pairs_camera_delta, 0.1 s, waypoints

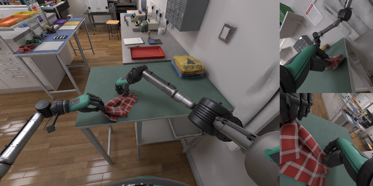R -103 5 693, -1 68 73, -90 -33 29, 19, tips 16 32 124, 21 66 126, 4 66 125, -13 64 122, -28 66 110. L -195 79 566, 63 35 69, -70 64 32, 0, tips 16 -47 121, 22 -57 125, 4 -54 125, -13 -51 122, -27 -52 109. Base. Head -8 45. Camera 1423, 0 -69 -72

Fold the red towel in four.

R: position x=+7 y=+5 z=+0 rotation rx=-0.1 ry=+0.4 rz=+0.2 grip=-11 thumb thumb_x=+0 thumb_y=+4 thumb_z=+1 index index_x=+0 index_y=-9 index_z=+0 middle middle_x=+0 middle_y=-8 middle_z=+0 ring ring_x=+0 ring_y=-6 ring_z=+0 little little_x=+0 little_y=-6 little_z=+0 | L: position x=+0 y=+0 z=+0 thumb thumb_x=+2 thumb_y=-18 thumb_z=-9 index index_x=-2 index_y=+14 index_z=-6 middle middle_x=+1 middle_y=+7 middle_z=-3 ring ring_x=+0 ring_y=-1 ring_z=+0 little little_x=+0 little_y=-1 little_z=+0 | base forward=+0 left=+0 turn_left=+0.0 | head pan=-0.5 tilt=+0.0
